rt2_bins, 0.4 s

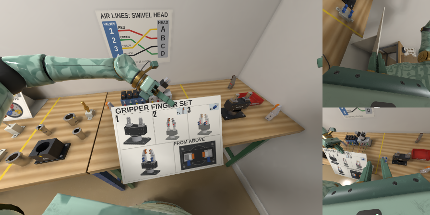R 429 -330 1337, 59 49 -64, 64 -77 0, 26. L 429 19 1156, -18 -84 -51, -73 -23 64, 3. Base. Camera 128 12 1433, 70 10 -71, 14 -99 0

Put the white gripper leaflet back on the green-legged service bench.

0 128 128 128 128 128 128 196 128 128 114 128 128 128 255 128 128 128
